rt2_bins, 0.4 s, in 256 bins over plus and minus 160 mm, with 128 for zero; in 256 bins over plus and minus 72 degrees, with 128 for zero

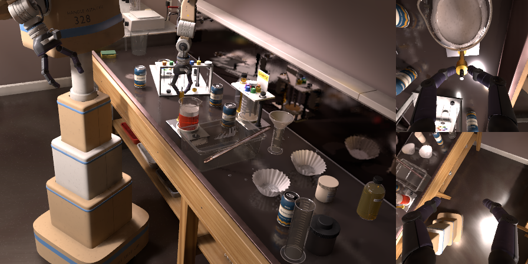R 415 -420 486, 54 17 -82, 3 -98 -18, 84, tips 0 -51 146, 0 50 146. L 360 294 170, 0 0 -100, -49 -87 0, 19, tips 0 18 146, 0 -18 146. Base. Camera 1450 -1269 1059, -46 73 -50, 82 56 7

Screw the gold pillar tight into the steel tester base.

0 128 128 128 128 128 128 84 128 128 128 128 128 128 128 128 128 128 128 127 246 128 130 129 128 124 130 128 128 128
